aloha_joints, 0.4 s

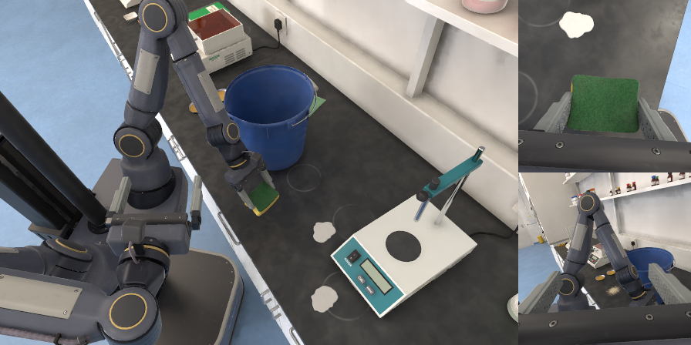R joints 15 7 16 99 61 98 81, 342 -79 505, -27 96 -7, 96 26 -11, 110. L joints 13 22 11 134 71 -7 69, 409 173 113, 43 -24 -87, -50 -87 -1, 77. Torso joints 554. Camera 634 -352 962, -23 56 -79, 96 24 -11
[0.233, 0.384, 0.191, 2.346, 1.232, -0.119, 1.205, 0.70, 0.259, 0.122, 0.271, 1.721, 1.067, 1.713, 1.419, 1.00, 0.554]

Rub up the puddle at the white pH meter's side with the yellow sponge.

[0.166, 0.612, 0.319, 2.119, 1.131, -0.375, 1.569, 0.69, 0.259, 0.122, 0.271, 1.721, 1.067, 1.713, 1.418, 1.00, 0.554]
